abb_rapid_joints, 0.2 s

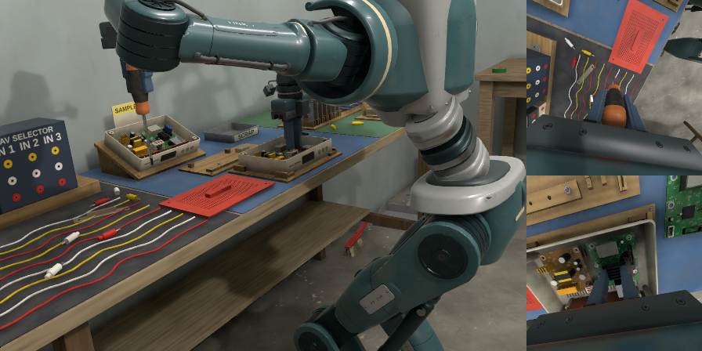R joints 93 27 -103 117 -92 78 -91, 355 -59 38, -1 0 -100, 0 -100 0, 22. L joints 119 70 -94 103 -74 110 -47, 397 365 255, -1 -1 -100, -99 -13 1, 29. Torso joints 290. Base. Camera -393 971 376, 61 -73 -31, -78 -62 -8
T_ROB_R: MoveAbsJ [93.2,27.2,-103.2,116.6,-92.0,78.0,-91.0], vmax, fine, tool0;
T_ROB_R: g_MoveTo 21.8;
T_ROB_L: MoveAbsJ [118.7,70.1,-93.8,103.2,-73.8,110.3,-46.7], vmax, fine, tool0;
T_ROB_L: g_MoveTo 28.8;
Set_torso [289.5];
Set_base [0.0,0.0,0.0];

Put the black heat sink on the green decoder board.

T_ROB_R: MoveAbsJ [94.0,27.4,-102.5,116.9,-90.9,78.6,-91.1], vmax, fine, tool0;
T_ROB_R: g_MoveTo 18.8;
T_ROB_L: g_MoveTo 0.0;
Set_base [0.0,0.2,0.0];
